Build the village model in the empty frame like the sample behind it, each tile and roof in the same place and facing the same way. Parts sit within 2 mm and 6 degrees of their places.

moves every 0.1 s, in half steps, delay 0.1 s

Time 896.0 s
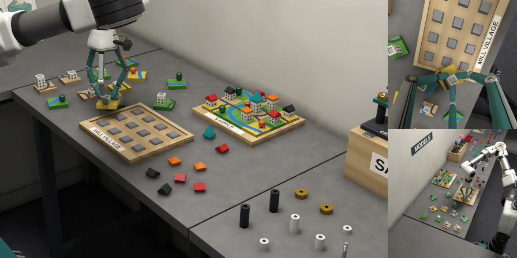C529 R446689631500600501420500440021t500484700i514508699m484510700e463597546

R569488466498394499500t500508497i494497498e497544442
R569490466498392499500e495538450
R568492468499392497500e493534454
R569494469501392498500e492534458
R568496468501392498500e492534458
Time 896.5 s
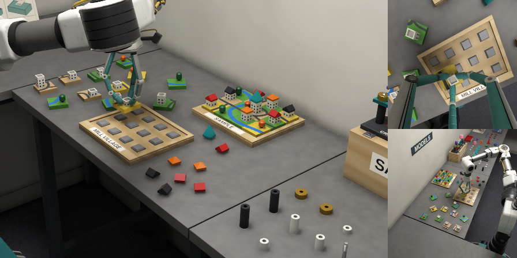C529 R461688624500600500486500401021t500484699i513508699m484510700e462604535

R568498468501392498500e493532465
R568500468499392497500e493530468
R568500468499392497500
R568504468499392497500
R568506468498398499500
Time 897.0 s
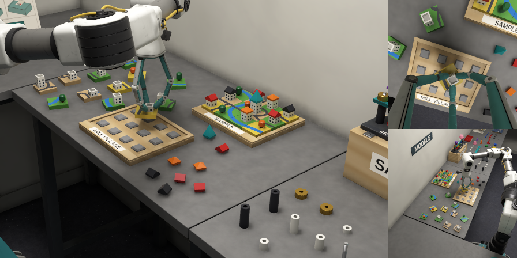C529 R477688617500600500562500421021t500484699i513508699m484510700e460610529

R568510468498408499500
R562514470498426499500
R555520474501442498500
R540522480501462498500t500504499i498498499m506493497
R524522487
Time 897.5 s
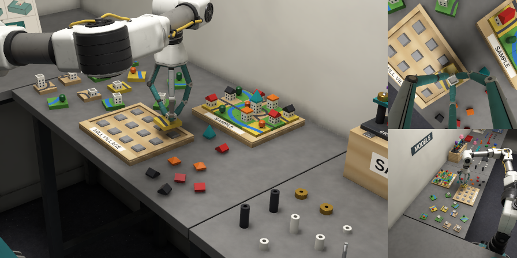C529 R490692610500600500593500463021t500484699i514508699m484510700e460613527

R510518494m507493497e502518497
Ri497499499e503516499
hold
hold
R497496501500498500500
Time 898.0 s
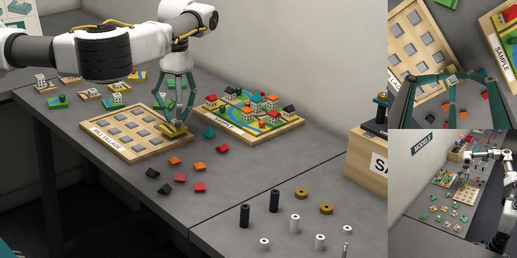C529 R492695610500600500594500466021t500484699i514508699m484510699e460615526

hold
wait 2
R495498501
R493502503500498500500
R492506505500496500500
R493508503
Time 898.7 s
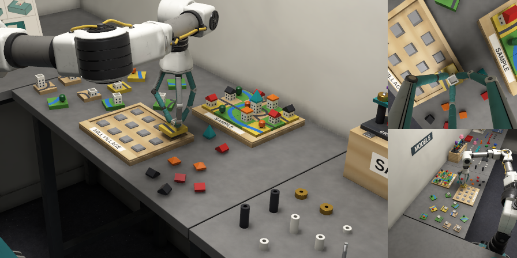C529 R492695610500600500595500468021t500484699i514508699m484510699e460615527

R495510501e499492502
R496510500e499492502
R497510501e499492502
R500510500
R500508500
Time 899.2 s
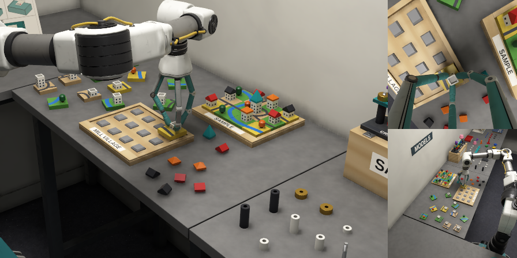C529 R491698610500600500595500469021t500484699i514508699m484510699e460613527

R500504500
Rt500506498i498498499m508494497
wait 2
Rt500503500i499499500m504497499
R497496501t500500501i499500500m499500500
R497494501t500499500i501501500
R497492501t500498499i501501500m498501500
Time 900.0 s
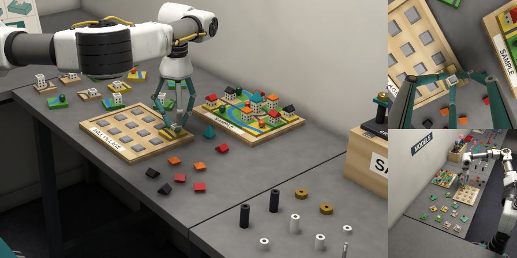C529 R492699610500600500595500469023t500483700i515508699m483510699e460613528

R498480499t500498499i502501500m498501500
R497462501t500497500i503502500m498501500
R497438501t500495500i504502500m497501500
R496418500i504502500m498500500
R496408500m499500500
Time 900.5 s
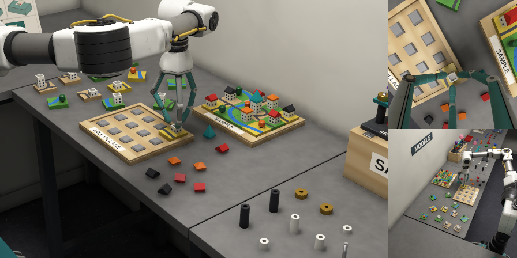C529 R492692610500600500595500469032t500478699i519511699m480512700e459611527

R496410500
R497426501
R497444501
R497466501
hold
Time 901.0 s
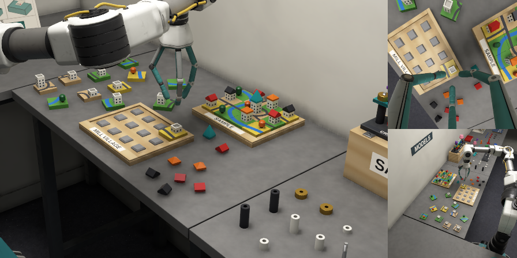C529 R492677610500600500595500469035t500476699i520512699m479512700e458606527

hold
hold
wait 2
R498496496
R501496491500502500500
R501494487500504500500
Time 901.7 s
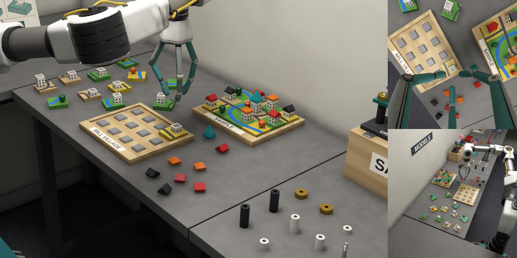C529 R492675610500600500595500469035t500476699i520512699m479512700e458606527

R504492481501506498500
R506492478501506498500
R506490474501508498500e489504479
R507490469500508500500e487502478
R507490465500510500500e485502475
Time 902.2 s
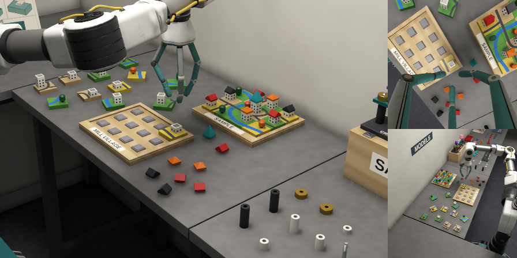C529 R494674605501600501593500464035t500476699i520512699m479512700e456607523

R506492462500510500500e484508472
R508492458501512498500e482510468
R507492457503512499500e482512471
R506494455502512501500e480514467
R506498455503512502500e480518467
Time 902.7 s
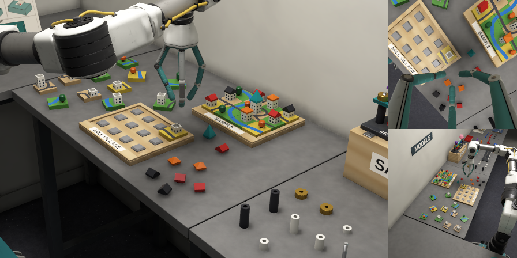C529 R496673596501600502590500456035t500476699i520512699m479512700e452609517

R503500455503514502500e480522467
R502502457505514503500e480524467
R498504460505512503500e482532468
R498508464506512506500e484534472
R495512469506510506500e484538472
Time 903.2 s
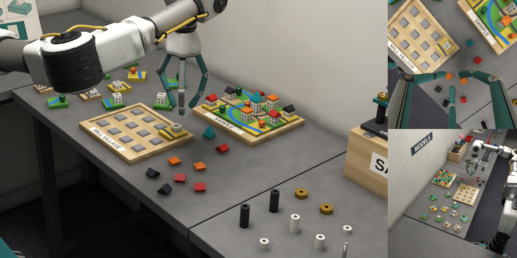C529 R497674587498600506585505448035t500476699i520512699m479512700e448614510

R493516473508510507500e485540475
R491518480508508507500e489544479
R488520488508508507500e494548487
R488522497508506510500e496550491
R487522506508504510500e501550494
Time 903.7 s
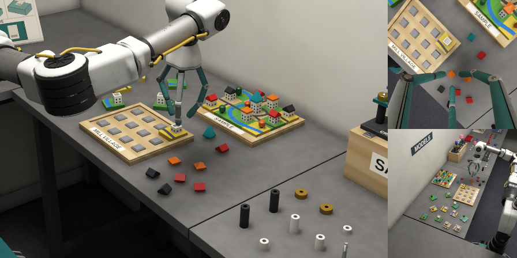C529 R495679583493599512581513443035t500476699i520512699m479512700e445623505

R486522512508500510500
R483524520509498508500
R485522529509496508500
R485520537509494508500
R486514543506494506500
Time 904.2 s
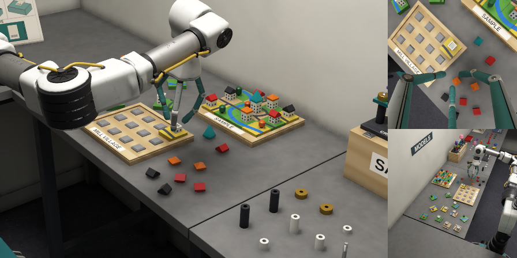C529 R492684588486597519581522445035t500476699i520512699m479512700e446623506

R486512552506492506500
R486508559507488504500
R485504561505486503500
R484500563504486500500
R485496565503486499500
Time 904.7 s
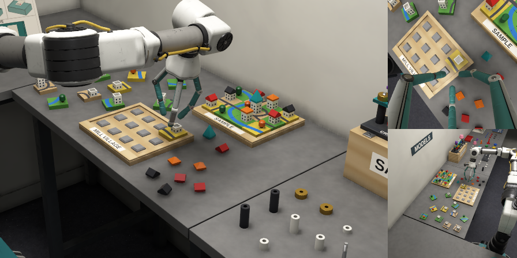C529 R489686600481596520584526453035t500476699i520512699m479512700e449607514

R485490565503484499500
R485486565501484498500
R486482564499484497500
R486478559497484493500
R487474557497484493500
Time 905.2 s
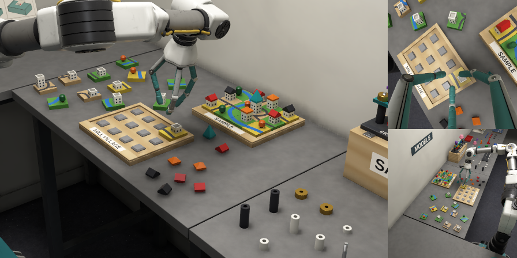C529 R486684614481597518590525463035t500476699i520512699m479512700e454596526

R487472553496484491500
R488470548496484491500
R490470545494486490500
R491470539492488490500
R493468535493488489500
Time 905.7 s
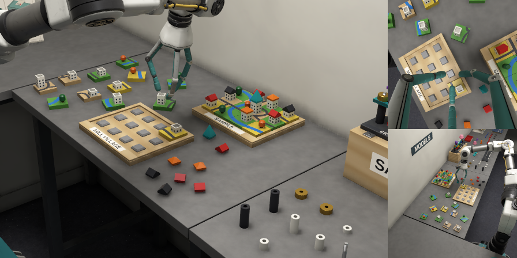C529 R485678624485598511595517473035t500476699i520512699m479512700e455587538

R495466532493490489500
R495468527493490489500
R495468525493492489500
R495472520493492489500
R497472517494494490500
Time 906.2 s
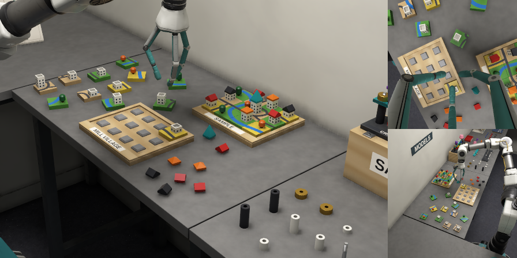C529 R485672629493600505597508479035t500476699i520512699m479512700e454580546

R497474512493496491500
R497476512495496492500
R497480510495496492500
R498482508
R497486505498498496500
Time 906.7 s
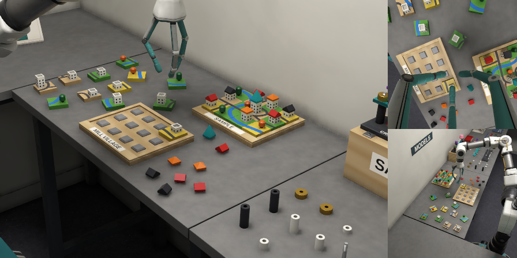C529 R485668631498600501598502482035t500476699i520512699m479512700e453576549

R498490503498500496500
hold
hold
hold
hold
hold
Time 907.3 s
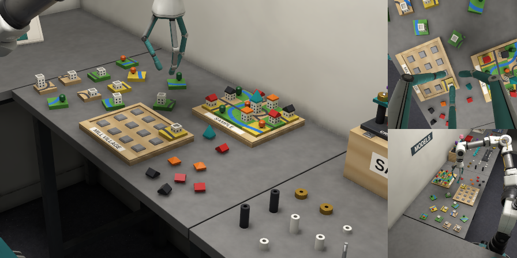C529 R486667632500600500598500482035t500476699i520512699m479512700e452575551

R496506507
R493518517
R486530536e518514532
R482538554e528526542
R476546572e539540556
R473554584500498500500e542548567
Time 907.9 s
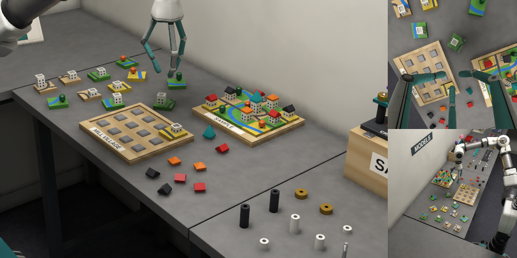C529 R484672638500600500598500482035t500476699i520512699m479512700e456578558

R471564588e544558570
R472570583e536552573
R476572567
R480570549
R487560530
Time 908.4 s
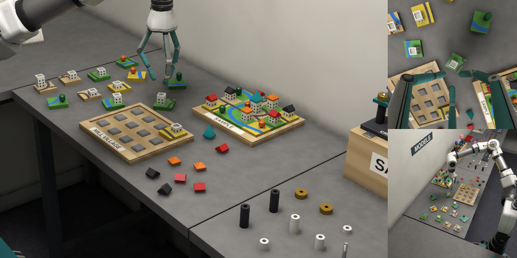C529 R479687655500600499598500483035t500476699i520512699m479512700e462586574

R494546515
R497526505
hold
hold
hold
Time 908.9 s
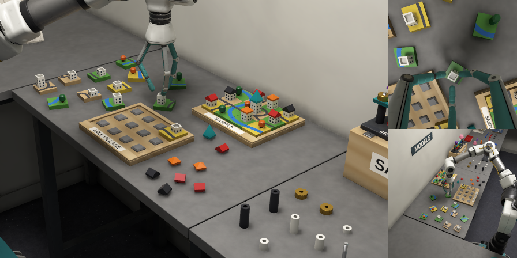C529 R478695658500600500599500483035t500476699i520512699m479512700e464589576

R497512501
R497524501
R497530501
R498522499
hold
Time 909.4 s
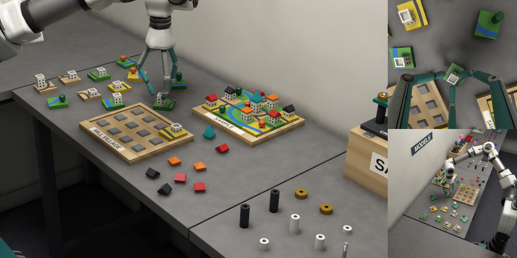C529 R478700658500600500599500483035t500476699i520512699m479512700e464591578

hold
hold
R497498501t500502500i498499500m503499500
Rt500507500i496498500m504498500
Rt500504500m504497500
Rt500504500i496498500m504497500
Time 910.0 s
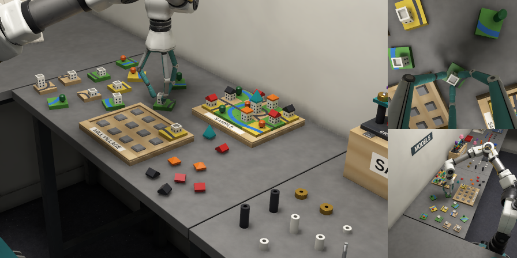C529 R478700658500600500599500483026t500482699i517510699m483510700e464591578

Rt500504500i496498500m504497500
Ri501500500m501500500
Rt500502499i496498498m506498498
Rt500504498i491495497m510495496
hold
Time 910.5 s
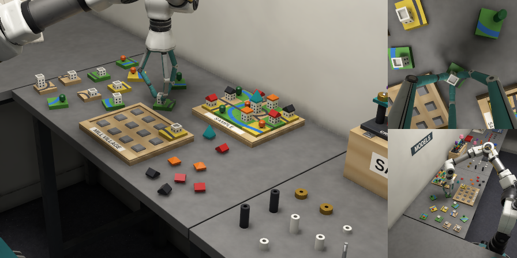C529 R478700658500600500599500483022t500484699i517509699m485509699e464591578

R496492500t500505499i490496498
R497484498500502500500
R498474492500512500500
R498468485500526500500
R499464474500546500500
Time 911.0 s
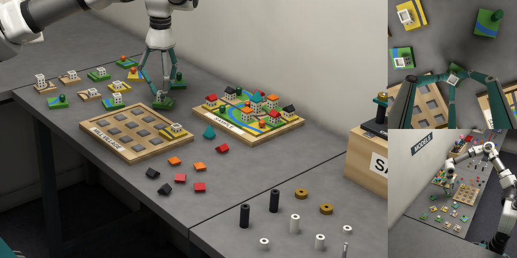C529 R478697657500600500597500477020t500485699i516508699m485508699e464589576

R500462465500562500500e498494457
R500464456500580500500e499500446
R501468452500594500500e497498447
R502472450500602500500
R500476449498606499500
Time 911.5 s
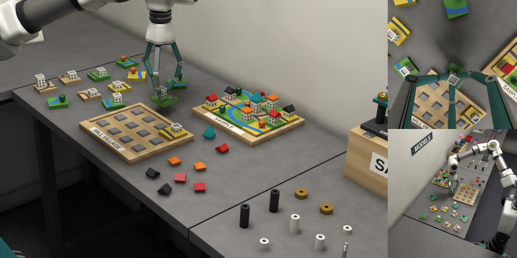C529 R479691649500600500573500432020t500485699i516508699m485508699e463587568

R500480449497606501500
R501482447497608501500
R501486447500608500500
R502488445500608500500
R500492444498606499500e483486455
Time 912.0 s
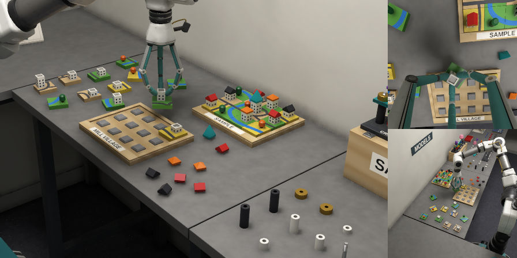C529 R480687637500600500495500400020t500485699i516508699m485508699e457580557

R502494445497604501500e483488458
R501502447498596499500e484490460
R500508449498584499500i490497497m509497498e485492466
R499516455498566499500e490496473
R500520465498548499500e495502481
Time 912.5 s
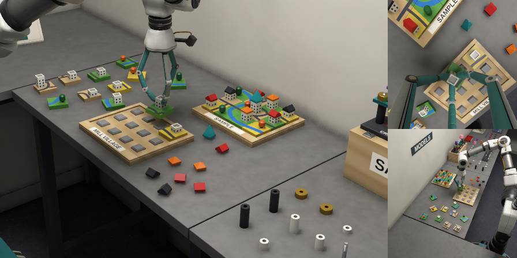C529 R480688625500600500433500426020t500485699i515509699m485508700e453577549

R501520479500528500500e502506489
R497518489e505508496
R498510496
hold
hold
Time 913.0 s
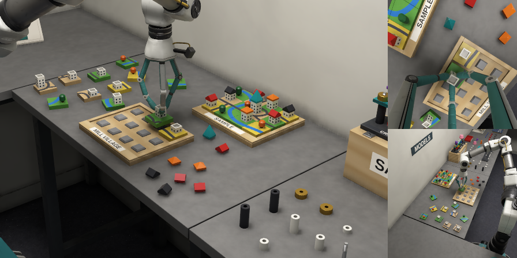C529 R481692622500600500425500434020t500485699i515509699m485508700e453577548

hold
R497498501
R497502501496498502500
R500506500495494504500
R500508500
R500510500
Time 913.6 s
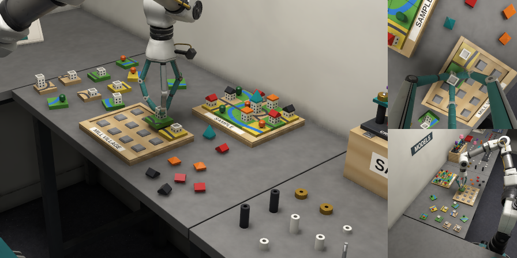C529 R481694622498600498426497433020t500485699i515509699m485508700e454578550

R498510499t500503499i490495496m511497497
R499510497
R501510498
R501510498
R500506500
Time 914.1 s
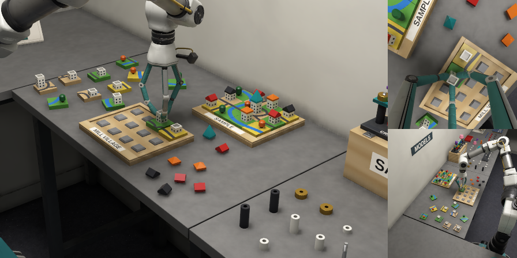C529 R482696622498600498426497432020t500485699i515508699m485508700e455579550

Ri490497497m510497497
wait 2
Rt500502500i495498499m505498499
R497496501t500499500i500499500m501500500
Ri501500500m499501500
R497492501t500498500i501501500m499501500
R497482501t500498500i502501500m498501500
R496468495t500497500i502502500m498501500
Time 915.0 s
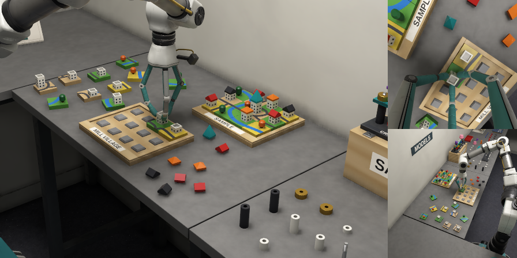C529 R482696622498600498426497432025t500483699i517510699m483509700e455579550

R496456475501504498500t500493500i505503500m495503500
R496452449501508498500i503502500
R494460415501516498500t500495501
R494474392501520498500i501501500
R494488378501526498500
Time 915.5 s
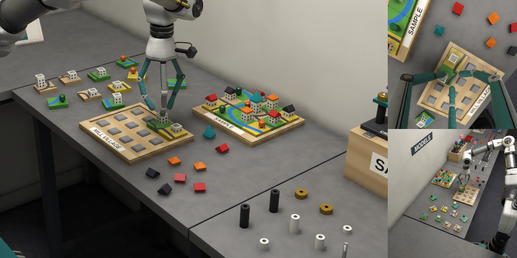C529 R482688610499600499421499438037t500475700i521512700m478512700e449578536

R494500373501530498500
R493508375501532498500
R492516377498532499500
R491522378498530499500e438520421
R493528382497528501500
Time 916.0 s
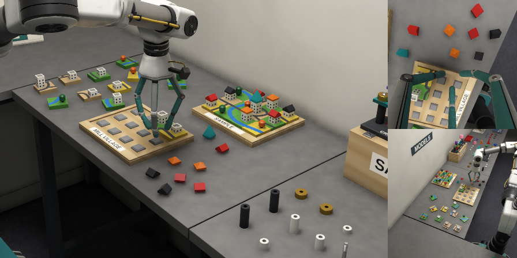C529 R481690583500600501409500458038t500475700i522513700m478512700e436586511

R493534394497522501500
R495538411497516501500
R496540437
R496534463
R497522482
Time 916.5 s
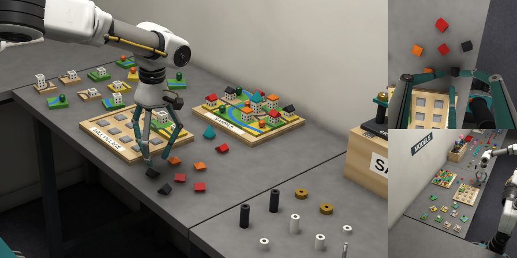C529 R480698565499600500405500468038t500475700i522513700m478512700e427586504

hold
hold
hold
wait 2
Re501530482
Re500552469
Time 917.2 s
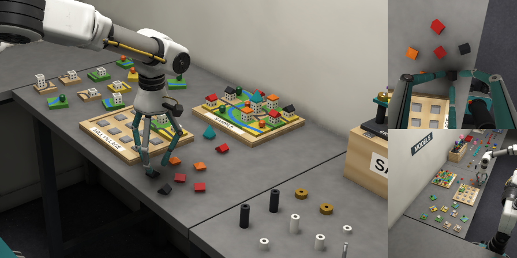C529 R480700564500600500405500468038t500475700i522513700m478512700e427587504

Re502572462
Re503574464
Re503574467
Re504566474
Re503566476
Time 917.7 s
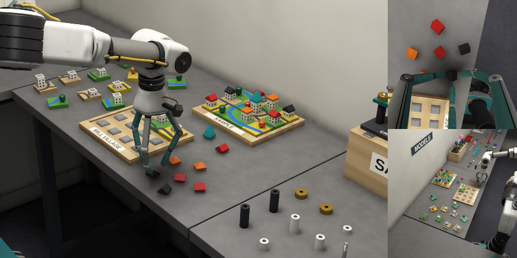C529 R480700564500600500405500468038t500475700i522513700m478512700e427601496

Re502560480
Re501558482
Re503552488
Re503550490
Re502544492
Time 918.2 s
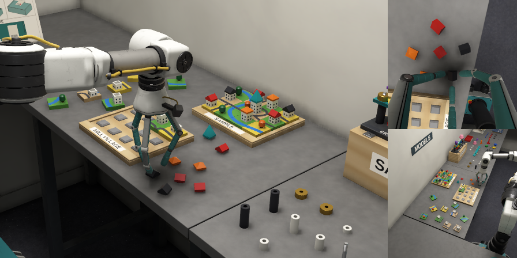C529 R480700564500600500405500468038t500475700i522513700m478512700e428613493

Re501544491
Re501540494
Re501542494
Re502536497
Re500536496
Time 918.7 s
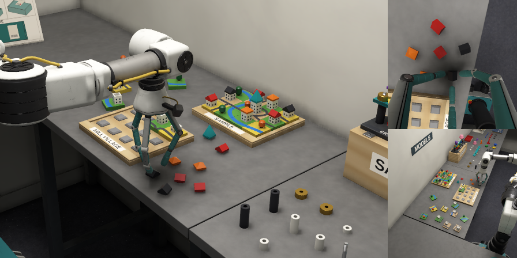C529 R480700564500600500405500468038t500475700i522513700m478512700e428622492

Re501530498
Re501534498
Re499530497
Re499530497
hold
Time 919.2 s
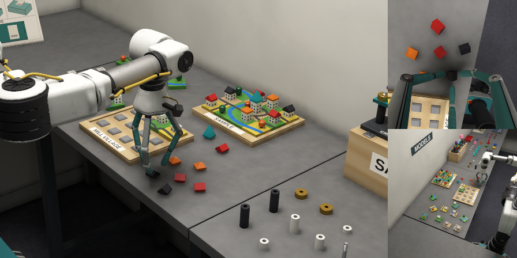C529 R480700564500600500405500468038t500475700i522513700m478512700e429629491

hold
hold
hold
R497514501
R497532501
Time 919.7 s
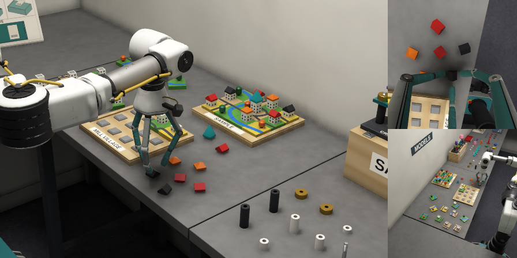C529 R480701564500600500405500468038t500475700i522513700m478512700e429630492

R496536500
R496526500
R496512500
hold
hold
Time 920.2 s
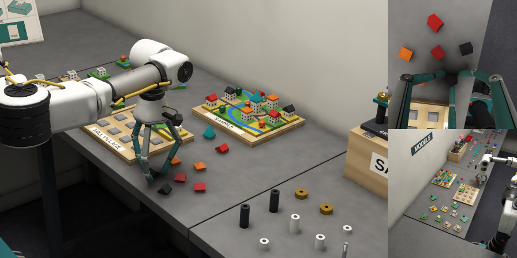C529 R480706564500600500405499468038t500475700i522513700m478512700e429630491

hold
Rt500504500i498498500m504498500
Rt500506500i496497500m506497500
Rt500506500i496497500
Rt500505500i495498500m505498500
Rt500502499i498499499m503499499
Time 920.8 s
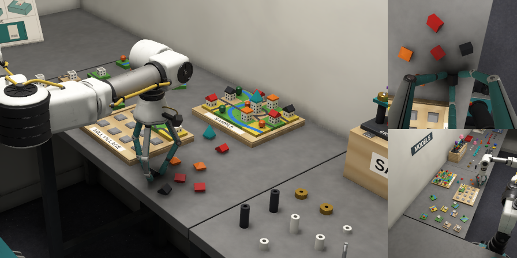C529 R480706564500600500405500468027t500481700i519511700m483509700e428630491

Rt500505498i493496498m507496497
R497496501
R498488503m505497498
R499478509i494496498
R502466520501490498500
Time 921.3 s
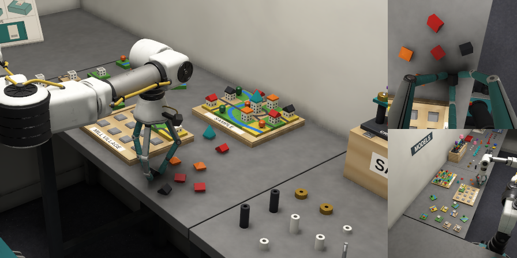C529 R480705564500600500405500468025t500482699i518511700m485509699e429630492

R506458534500478500500
R511454553500460500500
R514452566500444500500
R517456577500428500500
R518460580500416500500
